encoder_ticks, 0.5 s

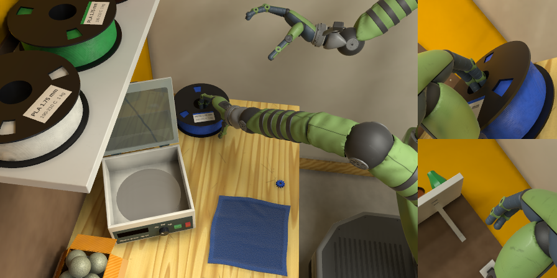R joints -12 5 -6 132 11 -54 41, 663 -222 397, 86 49 -15, 51 -78 36, 118, tips 15 -28 141, 23 110 144, 6 110 144. L joints -25 66 1 71 -29 -5 -6, 793 -200 39, 36 -17 -92, -59 72 -36, 101, tips 15 17 143, 23 -99 144, 6 -99 144. Torso joints 475. Camera 679 717 1122, 8 -61 -79, -99 -14 0
1908,2101,1975,3550,2169,1436,2512,118,15,-28,141,23,110,144,6,110,144,1765,2802,2059,2853,1723,1993,1983,101,15,17,143,23,-99,144,6,-99,144,475

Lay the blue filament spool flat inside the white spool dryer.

1908,2101,1975,3550,2169,1436,2512,118,15,-28,141,23,110,144,6,110,144,1765,2802,2060,2853,1723,1993,1983,95,15,15,144,23,-98,144,6,-90,144,475
